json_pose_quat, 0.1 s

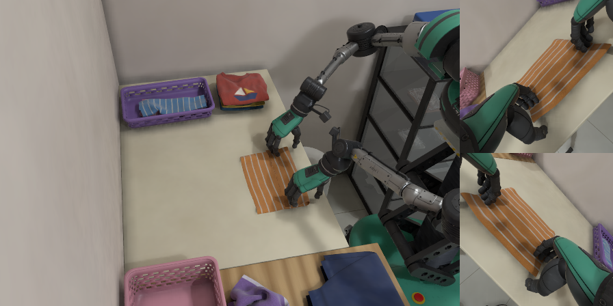R 528 -210 780, -11 -3 -99, 97 20 -12, 49, tips 14 15 124, 21 79 125, 4 79 125, -12 79 122, -28 81 109. L 529 -6 779, -10 2 -99, -97 23 11, 50, tips 15 -14 124, 21 -80 125, 4 -79 125, -13 -79 122, -27 -82 109. Base. Camera 918 780 1772, -14 -70 -69, -98 20 0
{"right": {"position": [0.528, -0.210, 0.780], "rotation": [0.036, -0.630, -0.775, 0.047], "gripper": 0.049, "thumb": [0.014, 0.015, 0.124], "index": [0.021, 0.079, 0.125], "middle": [0.004, 0.079, 0.125], "ring": [-0.012, 0.079, 0.122], "little": [-0.028, 0.081, 0.109]}, "left": {"position": [0.529, -0.006, 0.779], "rotation": [0.034, 0.618, -0.784, -0.041], "gripper": 0.050, "thumb": [0.015, -0.014, 0.124], "index": [0.021, -0.080, 0.125], "middle": [0.004, -0.079, 0.125], "ring": [-0.013, -0.079, 0.122], "little": [-0.027, -0.082, 0.109]}, "base": [0.000, 0.000, 0.000]}

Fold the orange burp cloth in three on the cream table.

{"right": {"position": [0.527, -0.210, 0.779], "thumb": [0.015, 0.015, 0.124], "index": [0.021, 0.078, 0.125]}, "left": {"position": [0.528, -0.005, 0.778], "rotation": [0.033, 0.618, -0.784, -0.041], "little": [-0.027, -0.081, 0.109]}}
